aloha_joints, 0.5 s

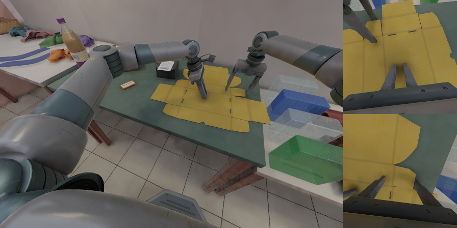R joints 96 20 -98 58 99 -86 37, 774 -174 24, 0 4 -100, -1 -100 -4, 103. L joints 89 24 -89 82 102 -68 -34, 687 0 18, 1 -43 -90, -100 0 -1, 25. Torso joints 587. Base. Head 17 49. Camera 128 22 465, 62 19 -76, 30 -96 0
[1.551, 0.413, -1.551, 1.428, 1.788, -1.193, -0.602, 0.19, 1.669, 0.358, -1.711, 1.010, 1.732, -1.502, 0.648, 0.80, 0.587, 0.000, 0.000, 0.000, 0.301, 0.859]

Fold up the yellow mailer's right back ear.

[1.536, 0.407, -1.564, 1.426, 1.779, -1.188, -0.599, 0.19, 1.716, 0.322, -1.702, 0.975, 1.767, -1.545, 0.649, 0.80, 0.585, 0.000, 0.000, 0.000, 0.300, 0.859]
